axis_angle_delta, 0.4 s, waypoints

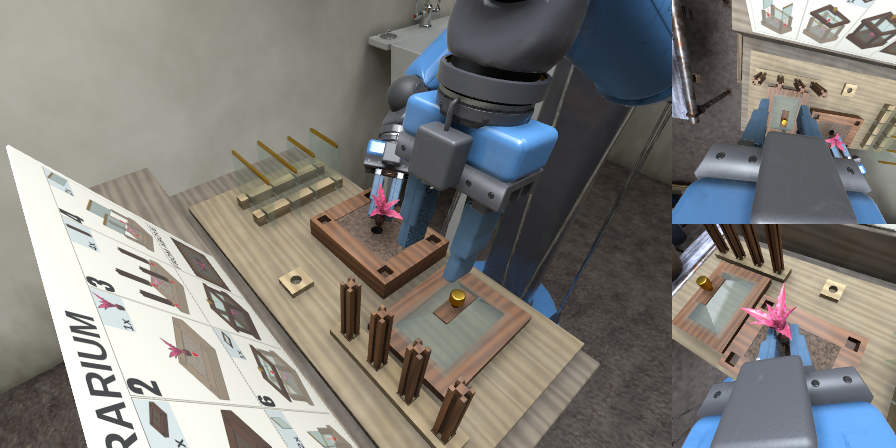R 417 -93 106, 67 40 -62, 55 -83 5, 19. L 591 125 301, 15 0 -99, -4 -100 0, 42. Base. Camera 809 249 540, -48 -57 -67, -76 65 -2

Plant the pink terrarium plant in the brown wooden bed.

right position: -0.3 -0.6 0.1; rotation: 0.64 -0.67 -0.37 13.0; gripper: 0.0
left position: 0.0 0.0 0.0
base: 0.0 0.0 0.0
